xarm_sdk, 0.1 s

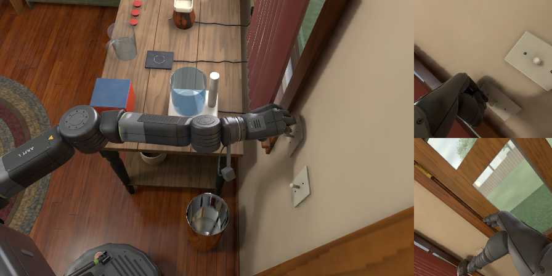R 233 -311 1485, 93 35 -5, 35 -93 5, 96, tips 15 -12 123, 21 106 124, 4 106 125, -13 107 122, -28 104 102. L 720 -153 1232, 73 -23 -64, -47 51 -72, 0, tips 21 -44 80, 17 -48 125, 6 -44 75, -10 -40 66, -22 -39 60. Camera 284 -278 1907, 35 32 -88, 73 -68 4
right.set_servo_cartesian([232.6, -310.7, 1484.6, 139.0, -86.0, 61.8])
right.set_gripper_position(850)
right.move_thumb(14.9, -12.0, 123.1)
right.move_index(21.1, 105.6, 124.2)
right.move_middle(3.9, 106.3, 125.3)
right.move_ring(-12.6, 106.7, 121.6)
right.move_little(-28.2, 104.3, 102.2)
left.set_servo_cartesian([720.3, -153.5, 1232.2, -131.5, 15.1, -120.5])
left.set_gripper_position(0)
left.move_thumb(21.1, -44.3, 80.4)
left.move_index(17.1, -48.1, 124.6)
left.move_middle(5.9, -43.6, 74.8)
left.move_ring(-9.8, -40.4, 66.4)
left.move_little(-21.8, -38.9, 59.9)

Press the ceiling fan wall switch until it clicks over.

right.set_servo_cartesian([232.1, -309.9, 1485.3, 137.8, -85.9, 63.0])
left.set_servo_cartesian([721.8, -154.3, 1218.5, -131.3, 15.1, -120.5])
left.move_thumb(21.7, -44.7, 80.3)
left.move_index(16.8, -48.3, 124.7)
left.move_middle(5.9, -43.6, 74.9)
left.move_ring(-9.9, -40.6, 66.3)
left.move_little(-21.8, -38.9, 59.8)
